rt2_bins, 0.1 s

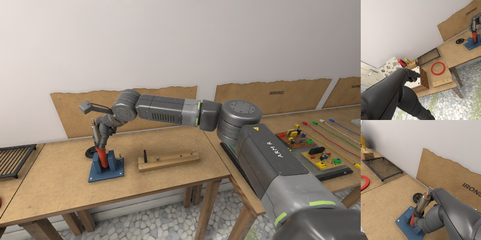R 644 -44 158, -4 37 -93, 100 10 0, 23, tips 14 28 124, 24 66 125, 7 66 126, -10 40 63, -21 39 57. L 357 431 392, 0 0 -100, -100 0 0, 96, tips 15 12 123, 21 -106 124, 4 -106 125, -13 -107 122, -28 -104 102. Base. Head -31 28. Camera 121 -45 559, 71 -45 -54, -51 -86 5

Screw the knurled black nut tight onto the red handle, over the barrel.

0 127 128 128 129 127 97 234 129 130 127 128 128 128 128 128 128 128 128 128 128 128 128 128 128 128 128 128 128 0 128 128 128 128 128 128 128 128 128 128 128 128 128 128 128 128 128 128 128 128
